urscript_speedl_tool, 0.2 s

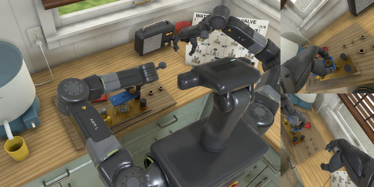R 228 691 865, 1 100 1, -88 0 48, 52, tips 15 13 124, 24 80 125, 6 81 125, -10 40 66, -22 39 60. L 2 840 746, 0 100 -2, 65 -1 -76, 33, tips 15 -23 125, 23 -71 126, 6 -71 125, -10 -40 64, -22 -39 59. Base. Camera 994, 3 75 66, 100 -5 0

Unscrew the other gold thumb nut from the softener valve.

speedl(in_tool([0.002, 0.000, -0.001, 0.00, 0.00, 0.00]), a=5) # right
rq_move(116) # right
set_thumb([0.000, 0.000, 0.000]) # right
set_index([0.000, 0.000, 0.000]) # right
set_middle([0.000, 0.000, 0.000]) # right
set_ring([0.000, 0.000, 0.000]) # right
set_little([0.000, 0.000, 0.000]) # right
speedl(in_tool([-0.002, 0.002, 0.000, -0.02, 0.01, 2.08]), a=5) # left
rq_move(198) # left
set_thumb([0.000, -0.027, 0.000]) # left
set_index([0.000, 0.025, 0.000]) # left
set_middle([0.000, 0.025, 0.000]) # left
set_ring([0.000, 0.000, 0.000]) # left
set_little([0.000, 0.001, 0.006]) # left
set_base([0.000, 0.000, 0.00])
